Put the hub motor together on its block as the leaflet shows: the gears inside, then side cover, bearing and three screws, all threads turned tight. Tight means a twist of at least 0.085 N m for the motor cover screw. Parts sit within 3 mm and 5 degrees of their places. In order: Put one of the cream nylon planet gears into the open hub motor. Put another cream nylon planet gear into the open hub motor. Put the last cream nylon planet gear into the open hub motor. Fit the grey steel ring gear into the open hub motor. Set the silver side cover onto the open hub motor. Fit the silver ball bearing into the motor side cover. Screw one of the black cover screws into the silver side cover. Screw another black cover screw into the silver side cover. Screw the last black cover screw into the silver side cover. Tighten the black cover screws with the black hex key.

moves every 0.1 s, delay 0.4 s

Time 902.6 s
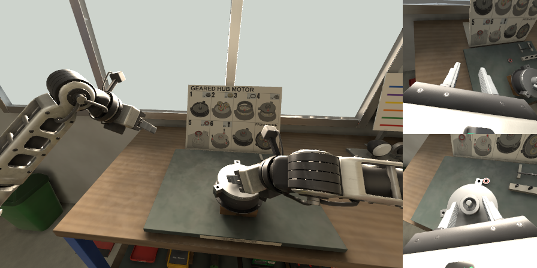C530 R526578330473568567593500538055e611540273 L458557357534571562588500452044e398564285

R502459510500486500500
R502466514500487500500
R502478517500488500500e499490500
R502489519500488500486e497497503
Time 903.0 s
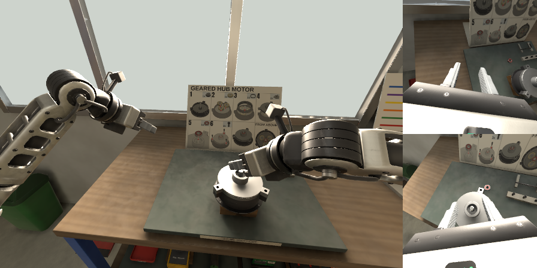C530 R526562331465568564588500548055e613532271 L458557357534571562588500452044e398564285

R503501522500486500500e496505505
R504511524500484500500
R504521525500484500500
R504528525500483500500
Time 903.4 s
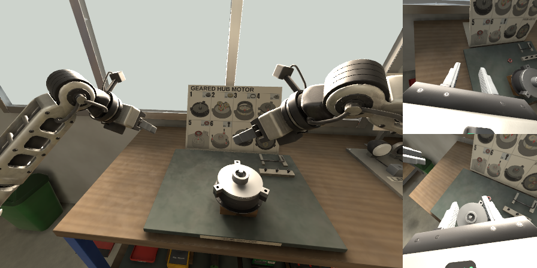C530 R527549338452569554575500566047e613528271 L458557357534571562588500452044e398564285

R503535524501483500500
R503539522501483500500
R503543519501483500500
R503546517501484500500
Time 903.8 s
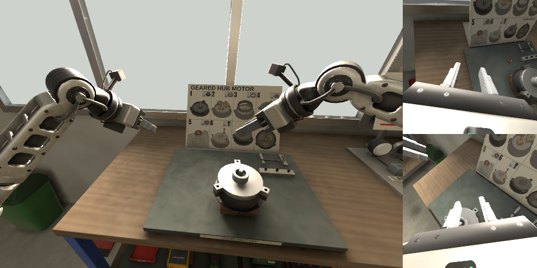C530 R528555348441569542559501581041e609534275 L458556357534571562588500452044e399563285

R502546513500485500500
R501543510500487499500
R501535506501490499500
R501526503501492500500
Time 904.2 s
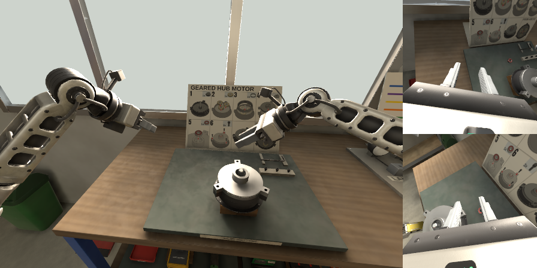C530 R530573357432568526536501593041e601545281 L458557357534571562588500452044e399563285

R501516501
R500509501500498499500
hold
R500501500
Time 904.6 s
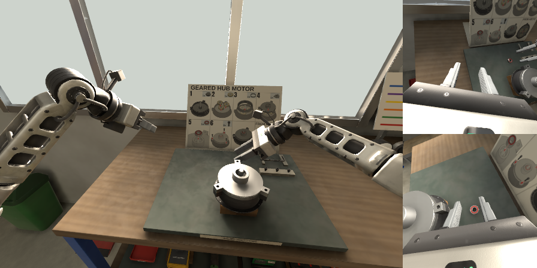C530 R530590361428569513518501598041e592552286 L458557357534571562588500452044e399563285

hold
R500500500
hold
R499503500
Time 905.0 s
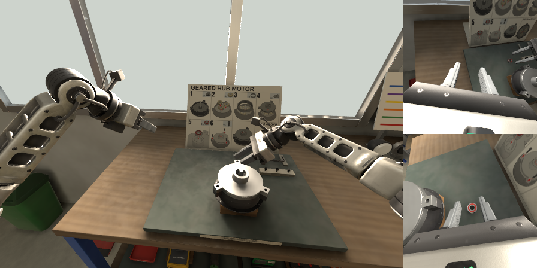C530 R530594361428569510515500599041e591553287 L458557357534571562588500452044e399563285

R499508500501500501500
R499513501
R500515501
R500513500
R500508500
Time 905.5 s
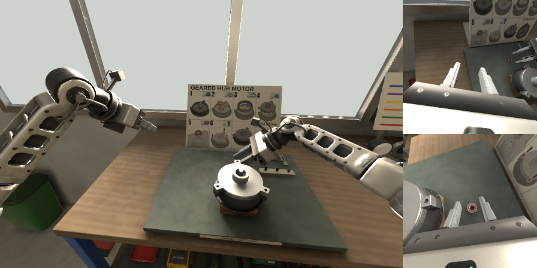C530 R530596361428568511515500599041e591554286 L458557357534571562588500452044e399563285

R500504500
hold
hold
R500500500500500500475
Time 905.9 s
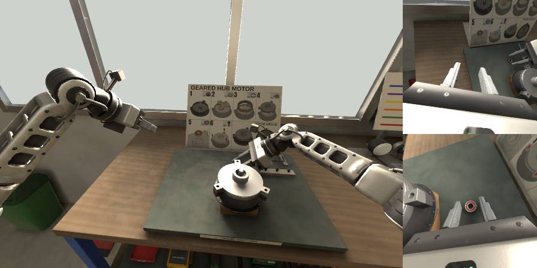C530 R530601361428568511515500599041e589556286 L458557357534571562588500452044e399563285

hold
hold
hold
hold
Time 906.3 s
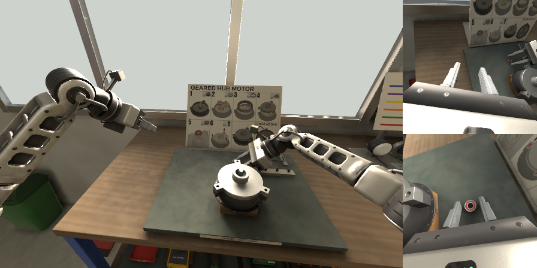C530 R530601361428568511515500599040e589557286 L458557357534571562588500452044e399563285

hold
R500494500500501500500
R500488500500502500500
R500478499500505500500
R500469497500509500500
R500459493500512500500
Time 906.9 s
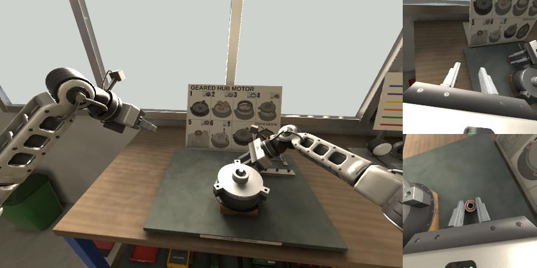C530 R530600361428568512515500599027e590556286 L458557357534571562588500452044e399563285

R498455488500514500500
R497457483500516500500
R497463478499517501500
R496471475499517501500e522477482
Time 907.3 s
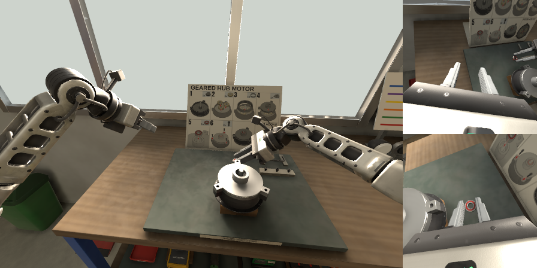C530 R530587360430568521528499596027e598551283 L458557357534571562588500452044e399563285

R495479473499517500500
R495486472499517500500
R496493471499517500500
R496498472500517500500
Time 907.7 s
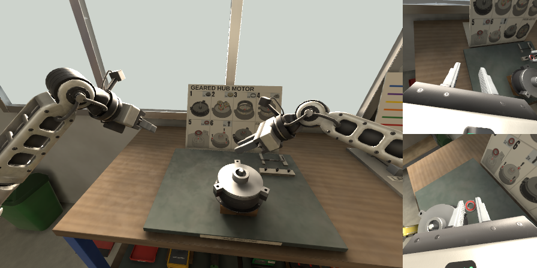C530 R528569349439568540554499584027e609541275 L458556357534571562588500452044e399563285

R496501473500516500500
R496504478499514501500
R497506483499511501500
R498506489500507500500
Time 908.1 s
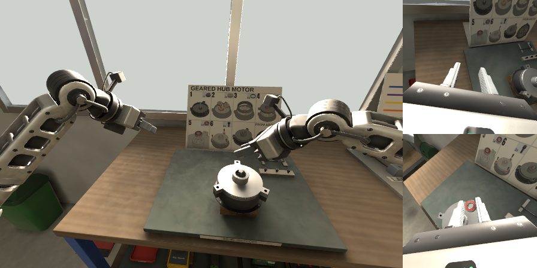C530 R527567338450569553572499569027e614536269 L458557357534571562588500452044e398564285

R499505494500505500500
hold
hold
hold
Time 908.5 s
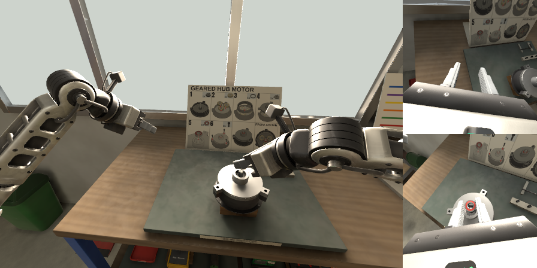C530 R525569330459568561583499556027e614537269 L458557357534571562588500452044e398564285

R500500500
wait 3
R500501500
R501504500
R501505500
R500505500
R500504500
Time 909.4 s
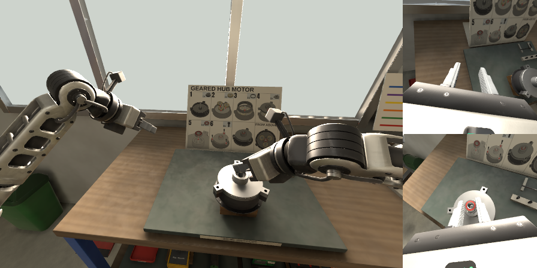C530 R525570330460568561584500555027e614538269 L458557357534571562588500452044e398564285

R500504500
R500504500
R500504500
R500504500
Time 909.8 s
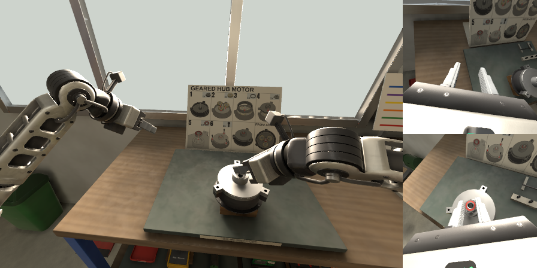C530 R525572330460568561584500555027e614539269 L458557357534571562588500452044e398564285

R500504500
R500503500500500500510
R500503500500500500508
hold
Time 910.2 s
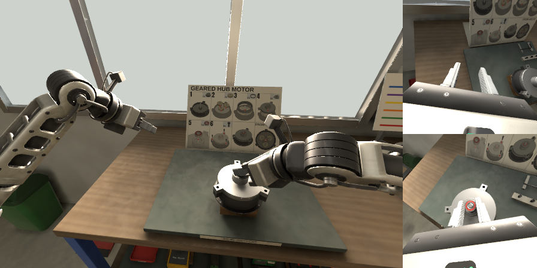C530 R526574330460568561584500555027e614540269 L458557357534571562588500452044e398564285

hold
R501503500499500499500
hold
hold
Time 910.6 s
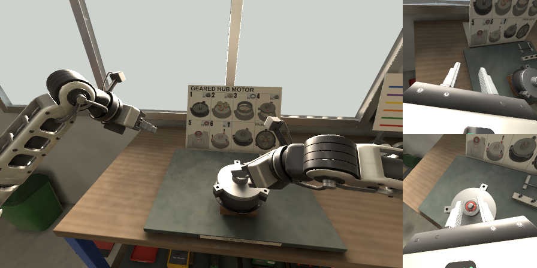C530 R525574330460568562584500555035e614541269 L458557357534571562588500452044e398564285

hold
R500497500
R501492501499499498500
R504488504499495496500
R508488507498491494500
R512491510497487492500
R514496512496485490500e499486501 Le500501500
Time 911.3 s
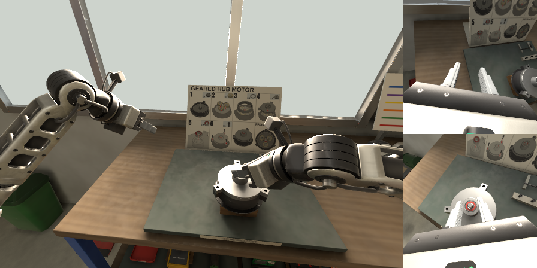C530 R526573330460569561584500555035e614539269 L458557357534571562588500452044e398564285

R515501513496485490500
R514503513496485490500
R515505512496485490500
R515507513497485489486
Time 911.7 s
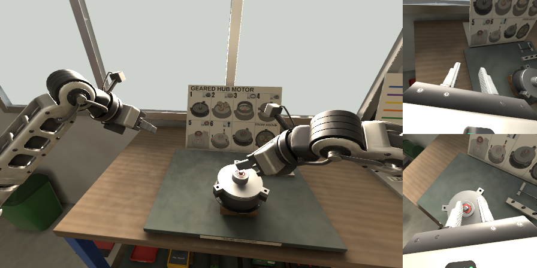C530 R530569333459575552574494567035e614534269 L458557357534571562588500452044e398564285

R515508513497484489500
R514509512496484490500
R514510512496485490500
R515512513497485489500
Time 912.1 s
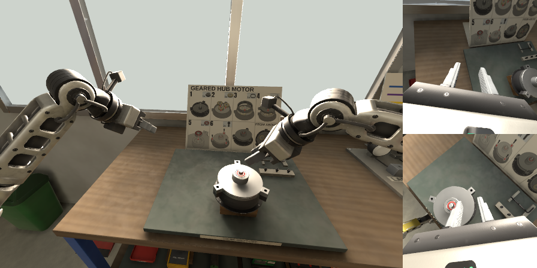C530 R536571339461584538555488583035e612532272 L458557357534571562588500452044e398564285

R515513513497485489500
R514513512496485490500
R514514512496485490500
R514516512497485489500
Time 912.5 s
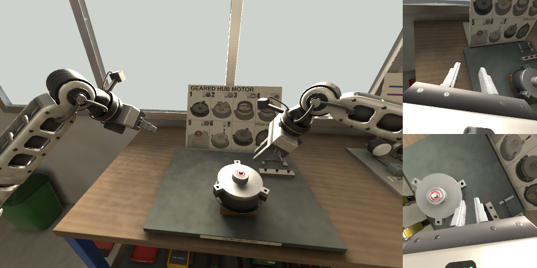C530 R543575344467592524531487594021e607532278 L458557357534571562588500452044e399564285

R514517512497485489500
R514518512496485490500
R514519512496485490500
R512519511497486490500
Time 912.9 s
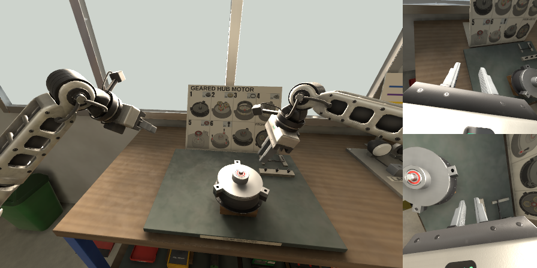C530 R549581350478597512506489599021e599532284 L458557357534571562588500452044e399564285

R509516508498488492500
R508513506499491494500
R505508504499495496500
R502505502499498498500
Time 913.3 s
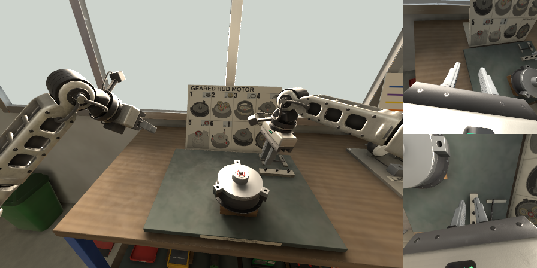C530 R555589355492600502482496598021e590534290 L458557357534571562588500452044e399564285

R500502501500499499500
hold
hold
hold
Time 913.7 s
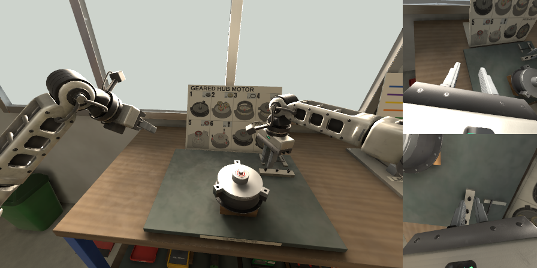C530 R558594358500600499470501596021e586535292 L458557357534571562588500452044e399564285

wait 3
R501505499
R501510498501499500500
R500512498
R499510499500500500500
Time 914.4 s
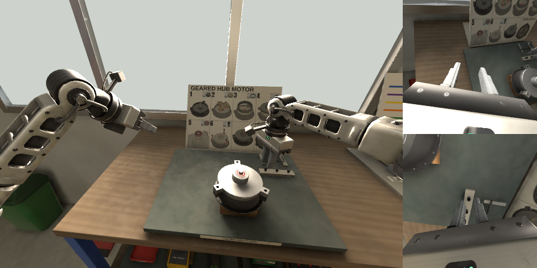C530 R558594358500600499470501595021e586535292 L458557357534571562588500452044e399564285

hold
R500502500
R500500500500500500479
hold
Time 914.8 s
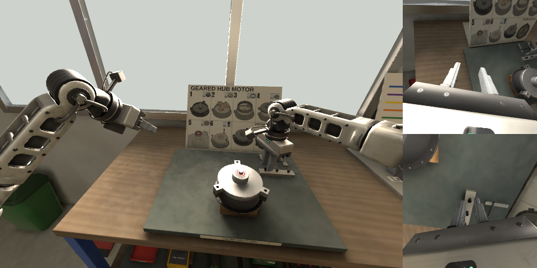C530 R558599357500600500469500595021e587537291 L458557357534571562588500452044e398564285

hold
hold
hold
hold
